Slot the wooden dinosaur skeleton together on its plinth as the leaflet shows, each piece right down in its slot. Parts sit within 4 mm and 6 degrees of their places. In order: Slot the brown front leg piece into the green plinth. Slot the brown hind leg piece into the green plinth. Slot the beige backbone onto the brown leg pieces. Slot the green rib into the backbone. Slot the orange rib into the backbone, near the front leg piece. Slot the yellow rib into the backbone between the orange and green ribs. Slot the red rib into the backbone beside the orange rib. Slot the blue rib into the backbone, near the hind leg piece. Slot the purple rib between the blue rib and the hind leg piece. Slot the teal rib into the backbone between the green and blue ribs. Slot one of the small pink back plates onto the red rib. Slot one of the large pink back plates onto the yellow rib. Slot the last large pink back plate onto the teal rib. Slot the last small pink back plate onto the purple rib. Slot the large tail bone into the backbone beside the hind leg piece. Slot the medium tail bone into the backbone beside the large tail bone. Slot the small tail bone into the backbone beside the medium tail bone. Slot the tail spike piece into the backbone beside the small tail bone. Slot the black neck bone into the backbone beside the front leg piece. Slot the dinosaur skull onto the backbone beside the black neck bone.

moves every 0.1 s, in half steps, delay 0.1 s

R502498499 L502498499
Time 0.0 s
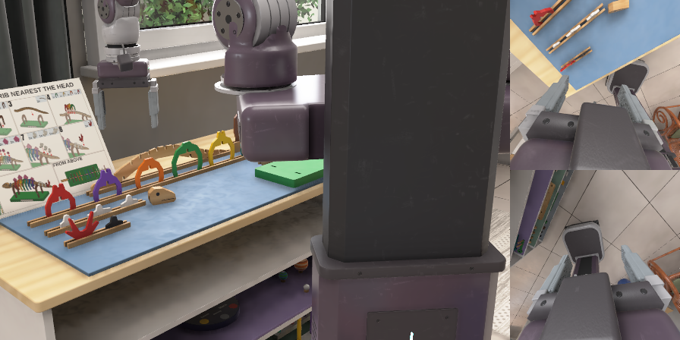C518 R584592566500600500600500507094e586466555 L434577558499600500600501508094e464463531

B502498503
B508494510
B515488521
R503502503 L503498503 B522482531
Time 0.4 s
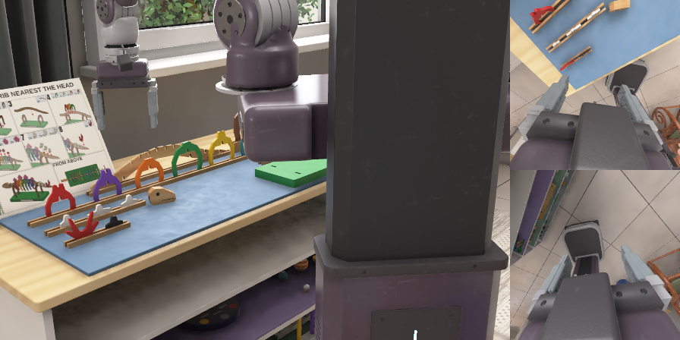C518 R584591568500600500600500510094e586466557 L434577557500600500600500510094e464463531

B530476540
B537472548
B542468556
B546465562
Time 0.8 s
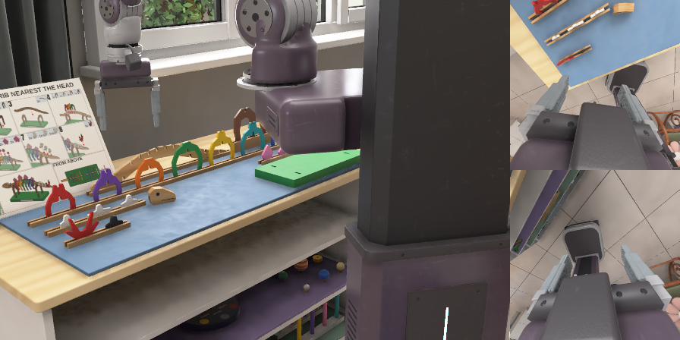C518 R582592588500600500597500523094e586466574 L436577557499600500597501523094e468463535

B550463567
B553461570
B554460571
B553460571
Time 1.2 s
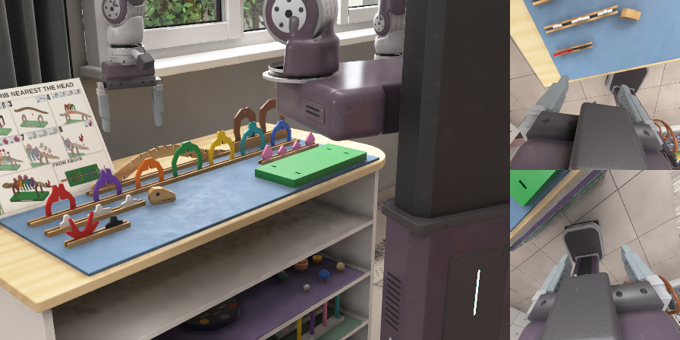C518 R574592617500600500591500542094e581466603 L437577556499600500591500543094e473463541

B552461570
B550463566
B547465562
B542468556
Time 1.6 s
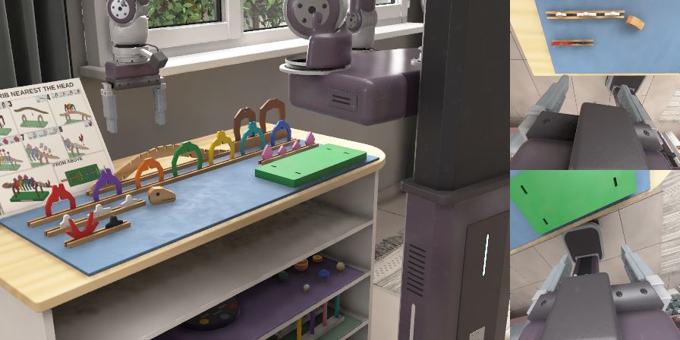C518 R560592644500600500580500560094e569466633 L439577556499600500580501561094e477463548

B536473548
B530477540
B522482531
B515488521
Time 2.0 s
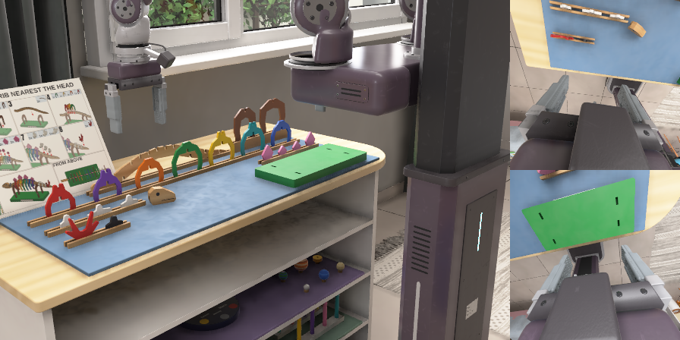C518 R548592661500600500570500571094e557466651 L440577556500600500570501571094e479463554

B508494511
hold
hold
hold
